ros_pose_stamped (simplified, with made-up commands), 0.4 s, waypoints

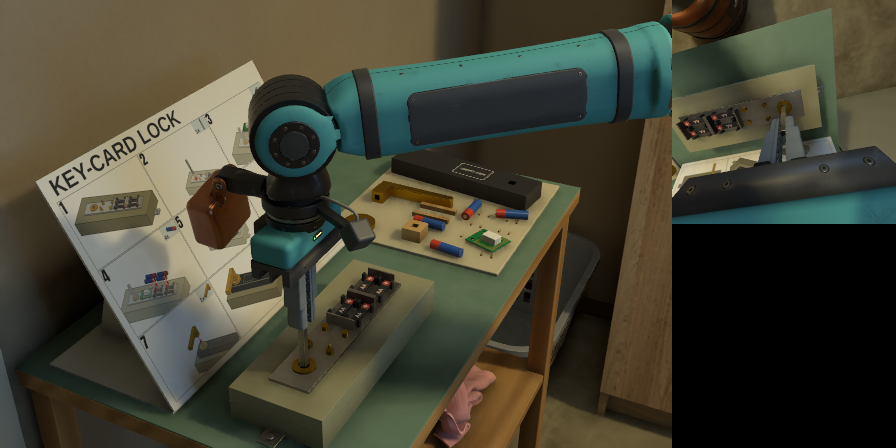R 691 354 121, -1 0 -100, 8 100 0, 7. Camera 321 1074 701, 36 -79 -50, -92 -40 -2
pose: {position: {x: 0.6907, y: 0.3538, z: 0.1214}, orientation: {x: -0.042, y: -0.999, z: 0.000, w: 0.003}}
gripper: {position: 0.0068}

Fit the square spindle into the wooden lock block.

pose: {position: {x: 0.6907, y: 0.3538, z: 0.1094}, orientation: {x: -0.038, y: -0.999, z: -0.001, w: -0.001}}
gripper: {position: 0.0005}
